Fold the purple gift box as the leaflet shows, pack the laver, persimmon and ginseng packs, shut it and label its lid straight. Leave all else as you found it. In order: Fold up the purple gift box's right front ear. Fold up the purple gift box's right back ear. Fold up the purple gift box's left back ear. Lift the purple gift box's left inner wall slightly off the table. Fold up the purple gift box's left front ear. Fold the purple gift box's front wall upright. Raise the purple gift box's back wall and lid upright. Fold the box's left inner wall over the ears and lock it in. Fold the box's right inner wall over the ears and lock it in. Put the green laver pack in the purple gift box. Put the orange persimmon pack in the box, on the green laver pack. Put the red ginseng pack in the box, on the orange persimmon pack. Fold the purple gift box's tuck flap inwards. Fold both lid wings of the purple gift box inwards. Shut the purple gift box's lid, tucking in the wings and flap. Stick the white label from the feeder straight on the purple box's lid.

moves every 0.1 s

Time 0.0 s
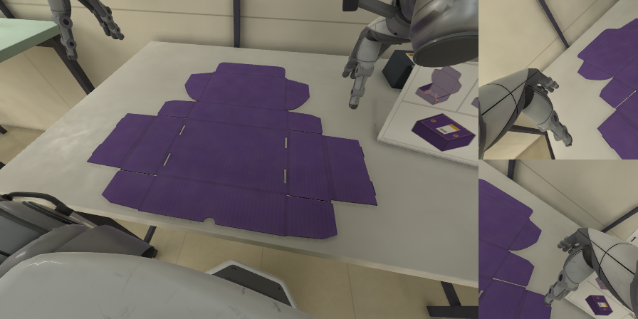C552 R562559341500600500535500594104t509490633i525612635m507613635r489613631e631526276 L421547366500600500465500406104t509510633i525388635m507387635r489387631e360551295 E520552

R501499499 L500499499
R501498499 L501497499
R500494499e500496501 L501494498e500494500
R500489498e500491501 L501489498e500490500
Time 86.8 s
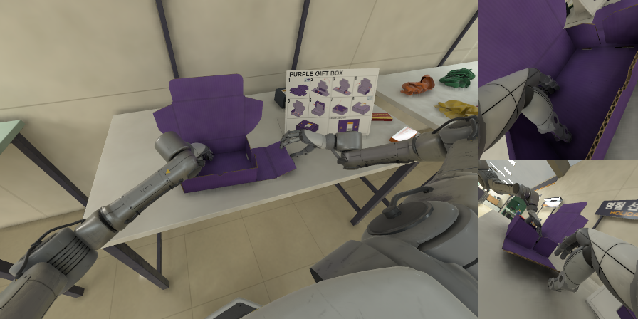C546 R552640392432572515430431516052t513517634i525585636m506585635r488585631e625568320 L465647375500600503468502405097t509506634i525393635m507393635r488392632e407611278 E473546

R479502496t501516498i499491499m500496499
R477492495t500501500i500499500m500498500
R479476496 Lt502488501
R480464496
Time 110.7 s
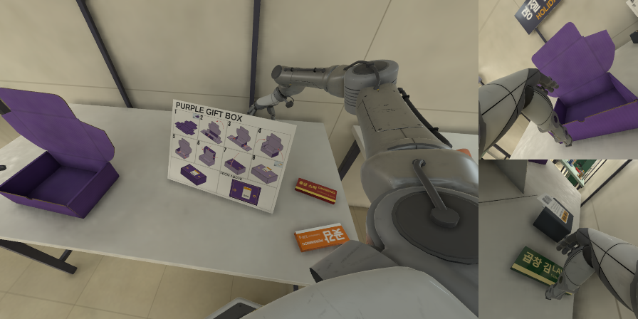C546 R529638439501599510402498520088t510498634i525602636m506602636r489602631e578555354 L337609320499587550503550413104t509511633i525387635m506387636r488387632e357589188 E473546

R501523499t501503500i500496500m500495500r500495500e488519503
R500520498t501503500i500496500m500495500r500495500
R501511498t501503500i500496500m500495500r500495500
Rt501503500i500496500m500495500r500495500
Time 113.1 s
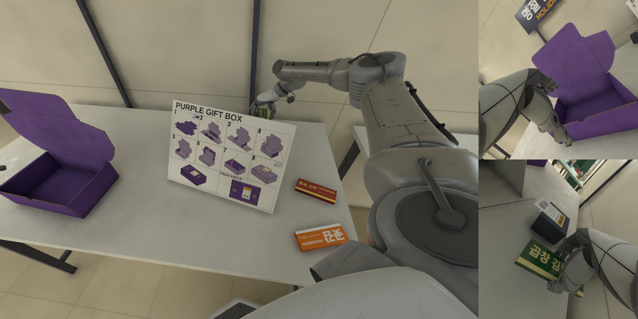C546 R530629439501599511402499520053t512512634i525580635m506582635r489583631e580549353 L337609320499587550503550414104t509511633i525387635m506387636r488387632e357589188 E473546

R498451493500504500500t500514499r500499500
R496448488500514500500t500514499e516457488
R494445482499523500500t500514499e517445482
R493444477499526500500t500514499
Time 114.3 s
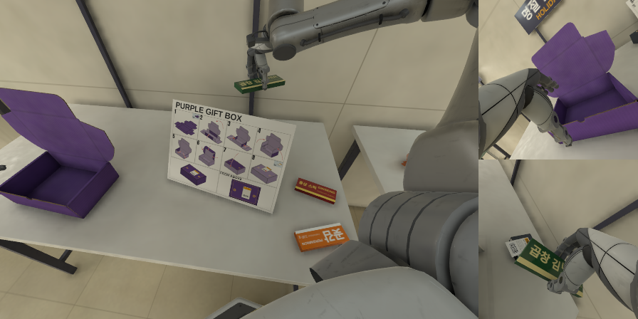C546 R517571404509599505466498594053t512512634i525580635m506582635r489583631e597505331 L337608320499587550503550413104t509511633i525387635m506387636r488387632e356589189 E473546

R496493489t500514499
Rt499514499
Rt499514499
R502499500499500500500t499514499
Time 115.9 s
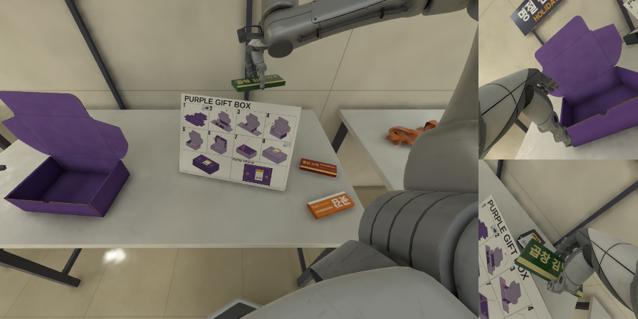C546 R516570401510599504471499596053t512512634i525580635m506582635r489583631e596503331 L336608320499587550503550413104t509511633i525387635m506387636r488387632e356589188 E473546

Rt499514499 B498570462
Rt498514499 B498571461
Rt498514499 B497571461
Rt498514499 B497571462
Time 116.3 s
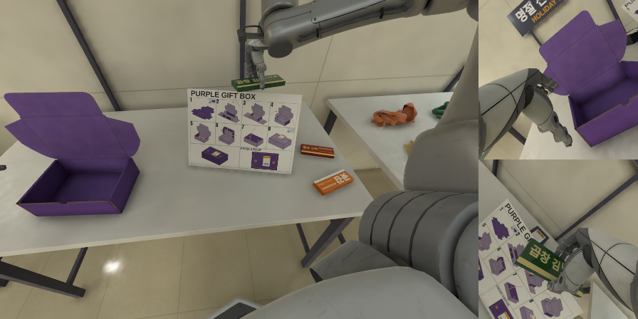C546 R516570401510599504471499596053t512512634i525580635m506582635r489583631e597503331 L337609321499587550503550413104t509511633i525387635m506387636r488387632e357589189 E473546

Rt498514498 B497569463
Rt498514498 B498566464
Rt498514498 B498563466
Rt498514499 B497558469
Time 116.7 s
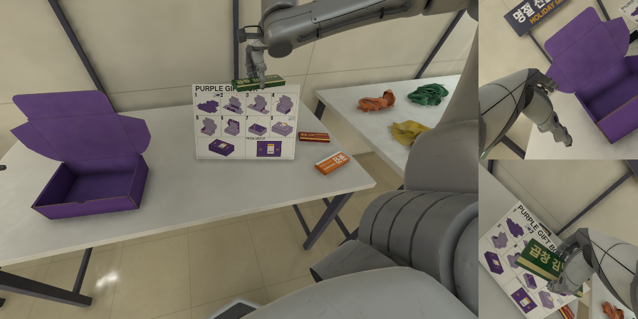C546 R516570401510599504471499596053t512512634i525580635m506582635r489583631e597503331 L337608321499587550503550414104t509511633i525387635m506387636r488387632e357589189 E473546

Rt498514499 B497552472
Rt498514499 B498546475
Rt498514499 B498539478
Rt498514499 B498531483
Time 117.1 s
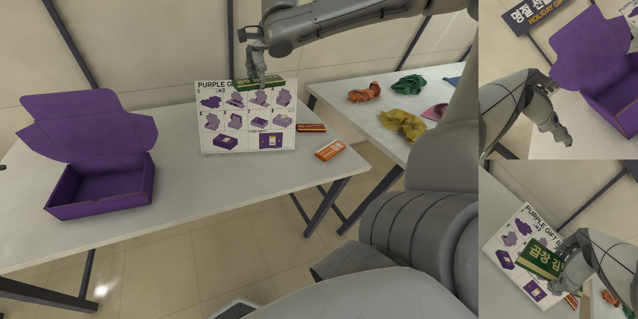C546 R516570401510599504471499596053t512512634i525580635m506582635r489583631e597504331 L337609321499587550503550414104t509511633i525387635m506387636r488387632e357589189 E473546

Rt498514499 B499524487
Rt498514499 B499515492
Rt498514499 B500507496
Rt498514499
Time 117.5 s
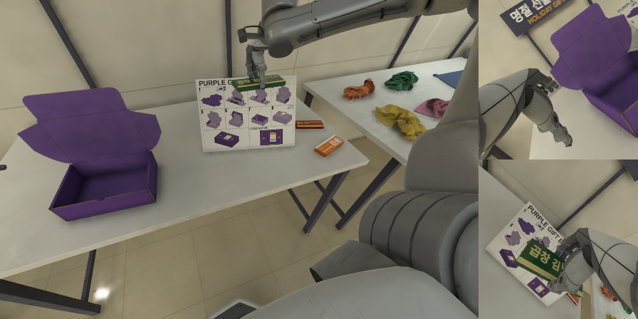C546 R517570401510599504471499596053t512512634i525580635m506582635r489583631e598504331 L337609321499587550503550413104t509511633i525387635m506387636r488387632e357589189 E473546

R503500500t498514498
Rt498514498
Rt498514499
Rt498514499
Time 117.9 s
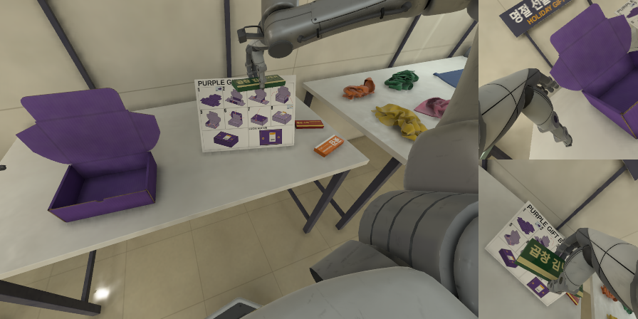C546 R516570401510599504471499596053t512512634i525580635m506582635r489583631e596503331 L337608320499587550503550413104t509511633i525387635m506387636r488387632e356589188 E473546

Rt498514499
Rt498514499
Rt498514499
Rt498514499
R499500498t498514499
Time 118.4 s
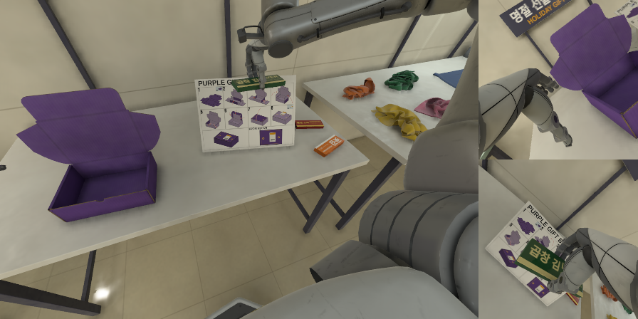C546 R516570401510599504471499596053t512512634i525580635m506582635r489583631e597503331 L337608320499587550503550413104t509511633i525387635m506387636r488387632e357589188 E473546

R482509487t498514498
R463519475500501500500t498514498
R452524469501501499500t498514499e460494519
R450525468t498514499e454494519
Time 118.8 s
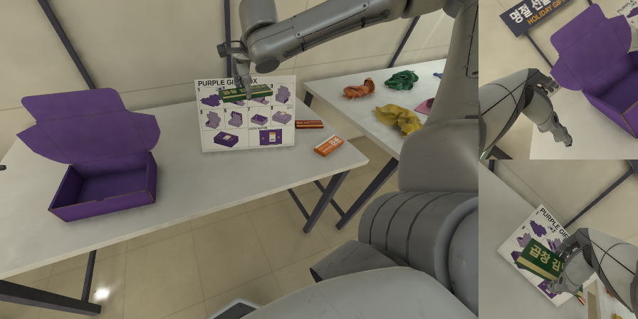C546 R506575395510599504472499596053t512512634i525580635m506582635r489583631e587502336 L337608321499587550503550413104t509511633i525387635m506387636r488387632e356589189 E473546

R451525468500501500500t498514499e451497519
R452525468500501500500t498514499e448501518
R452525469500501500500t498514499e444503516
R451525468500501500500t498514499e441505514
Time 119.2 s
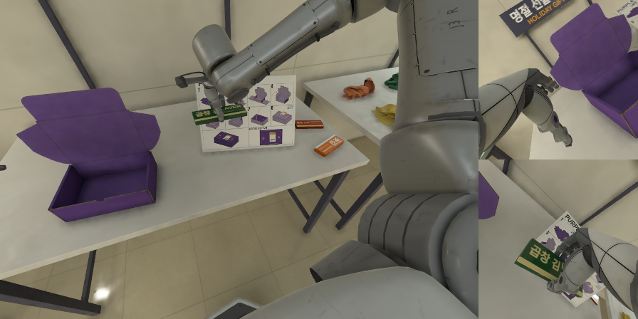C546 R482588380512599505474498597053t512512634i525580635m506582635r489583631e565501343 L337608320499587550503550413104t509511633i525387635m506387636r488387632e357589188 E473546

R451524469t498514499e440507511
R451523470500501500500t498514498i500493499e439510507
R450522472500501500500t498514498e438512503
R449521474t498514498e437514499
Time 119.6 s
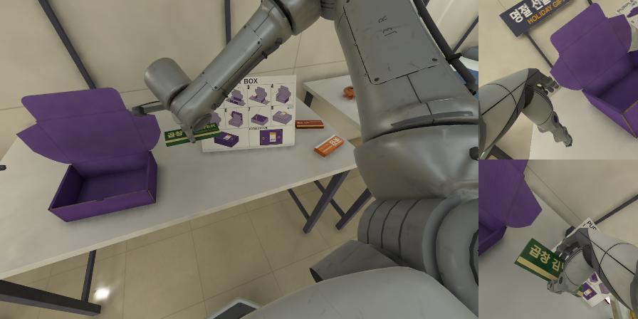C546 R463597369512599505475498597053t512512634i525580635m506582635r489583631e539505346 L337609320499587550503550413104t509511633i525387635m506387636r488387632e357589188 E473546

R448519476500501500500t498514499e437516495
R447517479t498514499e440519492
R444515481t498514499e442521488
R444514482501500500500t498514499i499493499e443523485
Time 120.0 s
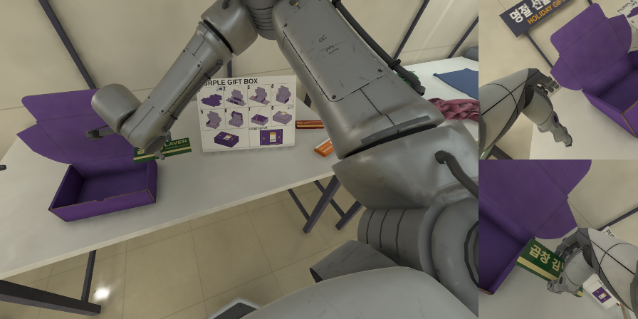C546 R436607358513599504477499597053t512512634i525580635m506582635r489583631e514512343 L337608320499587550503550413104t509511633i525387635m506387636r488387632e357589189 E473546

R442512484t498514499e445524481
R441511486t498514499e447527478
R441510487t498514499e448530474
R442511488501501501500t498514499e451533470
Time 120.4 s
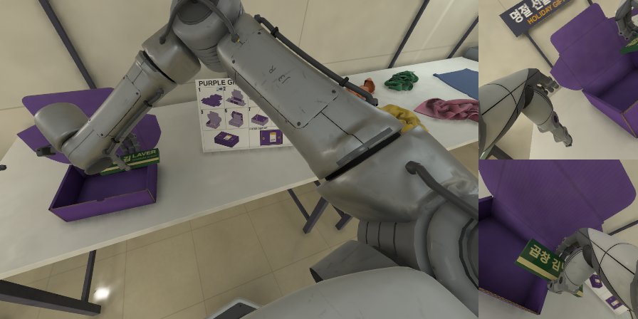C546 R411612352514599505477499597053t512512634i525580635m506582635r489583631e491522333 L337609321499587550503550413104t509511633i525387635m506387636r488387632e357589189 E473546

R447515489t498514499e454538469
R455520491t498514499e460541470
R471529495t498514499e473539477
R485536498t498514498e483543487
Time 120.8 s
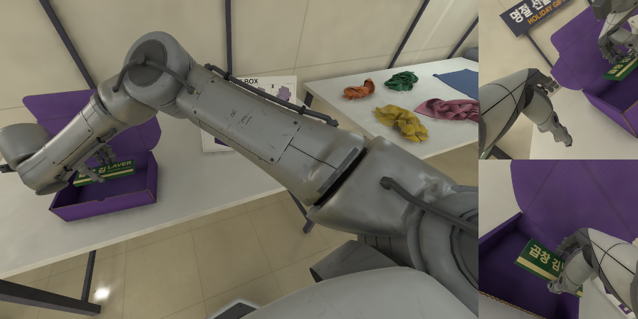C546 R391622348515599504478499598053t512512634i525580635m506582635r489583631e475538321 L337609321499587550503550413104t509511633i525387635m506387636r488387632e358589189 E473546

R495542501t498514498e493552498
R501545502t498514498e500560503
R503538502t498514499e503551501
R503527502t498514499e501539498
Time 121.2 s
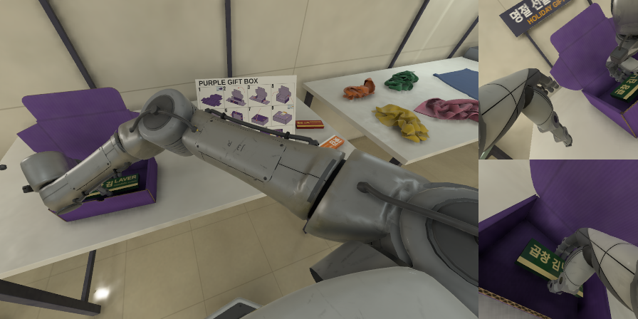C546 R389640348514599505478498598053t512512634i525580635m506582635r489583631e474559321 L337608321499587550503550413104t509511633i525387635m506387636r488387632e358589189 E473546

R502518500t498514499e501530496
R503516499t498514499e499524495
R503509501t498514499
Rt498514498
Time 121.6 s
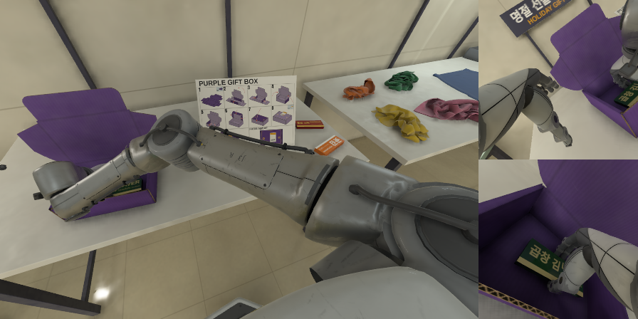C546 R389646348513599506478497597053t512512634i525579635m506582635r489583631e474567321 L337608321499587550503550414104t509511633i525387635m506387636r488387632e357589189 E473546

Rt498514499
Rt498514499
R501499500500500500500t498514499
Rt498514499
Rt498514499
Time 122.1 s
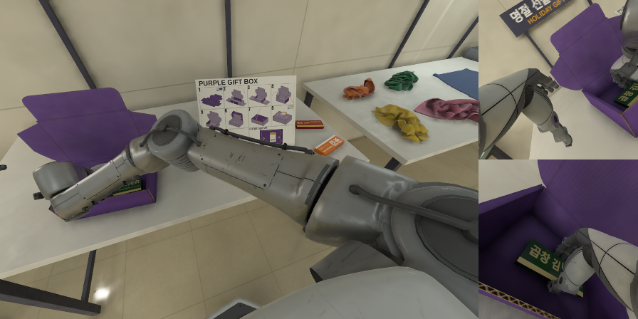C546 R389646348513599506478497597053t512511634i525579635m506582635r489583631e474567321 L337609321499587550503550413104t509511633i525387635m506387636r488387632e357589189 E473546

Rt498514499
R502498499t498514498
Rt498514498
Rt498514499
Rt498514499
Rt498514499
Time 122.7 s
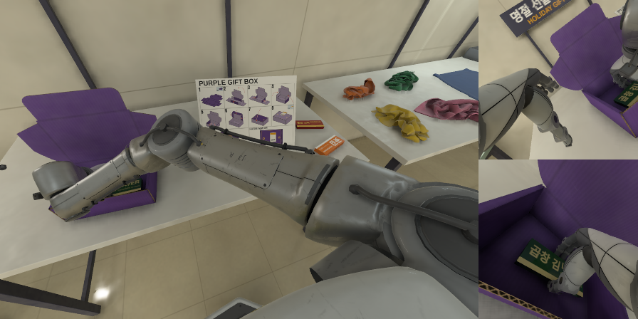C546 R389646348513599506478497597053t512512634i525580635m506582635r489583631e474567321 L337608321499587550503550413104t509511633i525387635m506387636r488387632e358589189 E473546

R502499500t499507499i500496499m500498499r500499500
Rt500500499i500499500m500499500r500499500
Rt500499500i500501500m500501500r500501500
hold
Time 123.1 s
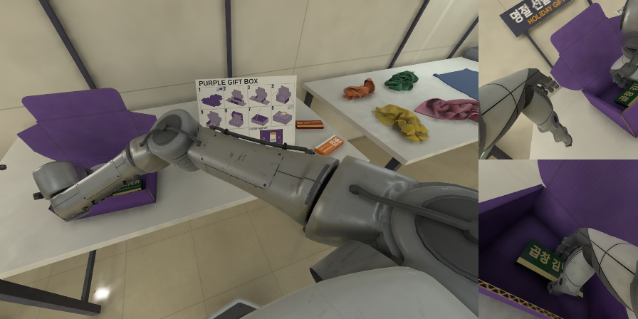C546 R389646348513599506478497597056t512509633i525580635m506582635r489584631e474567321 L337608321499587550503550413104t509511633i525387635m506387636r488387632e358589189 E473546

Rt500500501i500502500m500502500r500502500
Ri500502500r500502500
Rt499496500i500506500m500505500r500506500
Rt499494500i500514500m500510500r500509500
Rt499492500i500515500m500512500r500511500
